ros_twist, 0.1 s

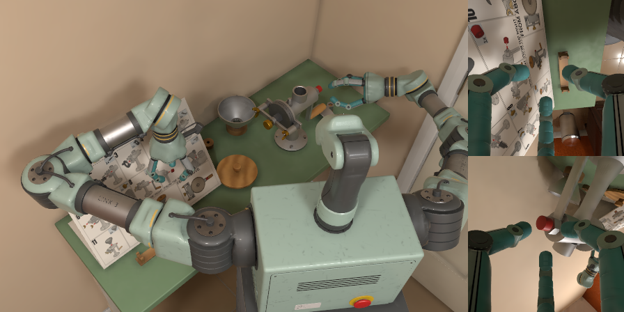R 651 -203 171, 29 92 -26, -94 32 9, 40, tips 0 -28 147, 24 14 146, -24 14 147. L 357 301 210, -1 0 -100, -52 -85 1, 45, tips 0 30 146, 26 -15 147, -26 -15 147. Base. Camera -398 221 1227, 61 -7 -79, -11 -99 0

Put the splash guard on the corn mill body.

right_twist: {linear: {x: 0.000, y: 0.000, z: 0.000}, angular: {x: 0.00, y: 0.00, z: 0.00}}
right_gripper: {position: 0.039}
right_thumb: {thumb_x: 0.000, thumb_y: 0.000, thumb_z: 0.000}
right_index: {index_x: 0.000, index_y: 0.000, index_z: 0.000}
right_middle: {middle_x: 0.000, middle_y: 0.000, middle_z: 0.000}
left_twist: {linear: {x: 0.000, y: 0.000, z: 0.000}, angular: {x: 0.00, y: 0.00, z: 0.00}}
left_gripper: {position: 0.045}
left_thumb: {thumb_x: 0.000, thumb_y: 0.000, thumb_z: 0.000}
left_index: {index_x: 0.000, index_y: 0.000, index_z: 0.000}
left_middle: {middle_x: 0.000, middle_y: 0.000, middle_z: 0.000}
cmd_vel: {linear: {x: 0.000, y: 0.000}, angular: {z: 0.00}}
